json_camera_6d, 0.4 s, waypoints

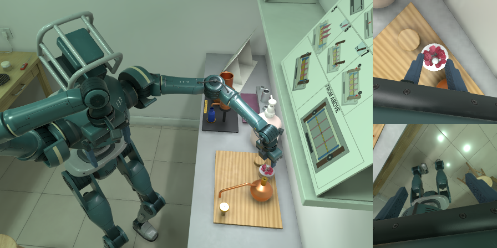R -219 78 846, 1 73 68, -66 52 -55, 110. L 371 166 1299, 23 61 76, 52 58 -62, 40. Base. Camera 1117, -1 -73 -68
{"right": {"position": [-0.219, 0.078, 0.846], "rotation": [0.754, 0.440, -0.487, -0.656, 0.518, -0.549], "gripper": 0.110}, "left": {"position": [0.371, 0.166, 1.299], "rotation": [0.821, -0.538, 0.191, 0.525, 0.579, -0.624], "gripper": 0.040}, "base": [0.000, 0.000, 0.000]}

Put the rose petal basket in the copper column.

{"right": {"position": [-0.219, 0.078, 0.846], "rotation": [0.754, 0.441, -0.487, -0.657, 0.518, -0.548], "gripper": 0.110}, "left": {"position": [0.371, 0.193, 1.321], "rotation": [0.821, -0.538, 0.190, 0.524, 0.579, -0.625], "gripper": 0.040}, "base": [0.000, 0.000, 0.000]}
